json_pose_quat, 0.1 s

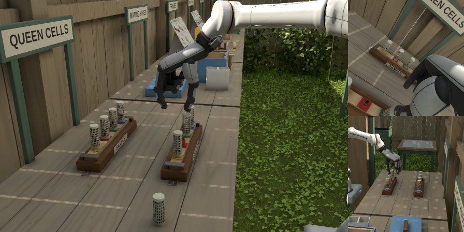R 581 -211 146, 3 0 -100, 100 3 3, 30, tips 20 30 178, 22 101 178, 9 62 105, -14 57 94, -30 55 85. Camera 365 719 471, 21 -91 -36, -97 -23 0
{"arm": {"position": [0.581, -0.211, 0.146], "rotation": [0.010, 0.697, 0.717, 0.010], "gripper": 0.030, "thumb": [0.020, 0.030, 0.178], "index": [0.022, 0.101, 0.178], "middle": [0.009, 0.062, 0.105], "ring": [-0.014, 0.057, 0.094], "little": [-0.030, 0.055, 0.085]}}

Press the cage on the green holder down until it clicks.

{"arm": {"position": [0.580, -0.211, 0.151], "rotation": [0.015, 0.697, 0.717, 0.014], "gripper": 0.028, "thumb": [0.021, 0.032, 0.177], "index": [0.022, 0.099, 0.178], "little": [-0.030, 0.055, 0.084]}}
